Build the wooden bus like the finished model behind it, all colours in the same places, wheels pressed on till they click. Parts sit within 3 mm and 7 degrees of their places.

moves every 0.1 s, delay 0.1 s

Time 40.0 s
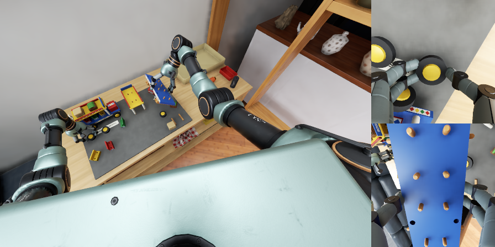C563 R467631366449579465574561529081t500451645i512549647m488549646e527589312 L354681318500600500439501421038t500527644i512472646m488472646e394610250

L536464523507502489500
L542461528508503487500
L545461529509504487500
L546461530509504487500
L547462530509505486500
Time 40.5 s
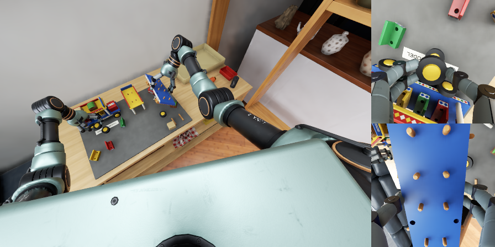C563 R467631366449579465574561529081t500451645i512549647m488549646e527589312 L372664330519597513437522425038t500527644i512472646m488472646e394610250

L547464530509505486500
L547464531509506486500
L547465531509506487500
L548464532509507487500
L549465532509507487500
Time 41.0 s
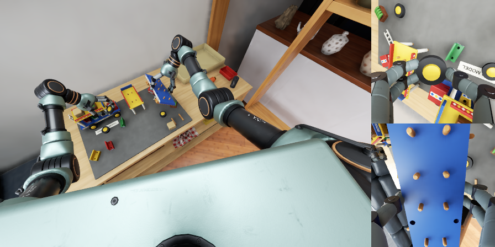C563 R467631366449579465574561529081t500451645i512549647m488549646e527589312 L399644349545586525439550438038t500527644i512472646m488472646e401609262

L549467531509507487500
L549468531508507488500
L551468532508508488500
L549472531508508489500
L548477529508507490500
